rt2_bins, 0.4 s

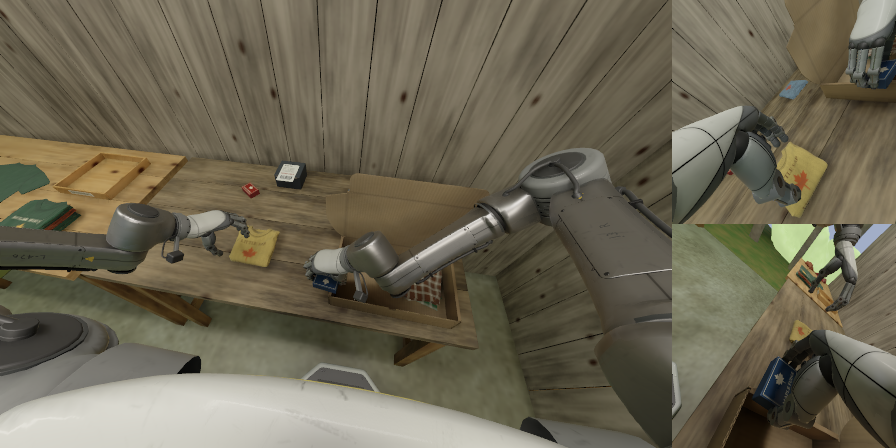R 401 79 119, 9 -1 -100, 14 99 0, 67, tips 12 11 134, 25 94 135, 6 94 135, -11 89 131. L 442 366 184, 8 -5 -100, -85 51 -9, 68, tips 12 -9 134, 25 -93 136, 7 -94 135, -12 -94 131. Base. Head 9 52. Camera 130 14 732, 61 9 -79, 15 -99 0

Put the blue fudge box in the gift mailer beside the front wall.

0 126 56 133 129 128 136 127 127 128 128 128 128 128 128 128 128 128 128 128 128 128 128 128 128 128 86 128 128 128 128 128 128 128 128 128 128 128 128 128 128 128 128 128
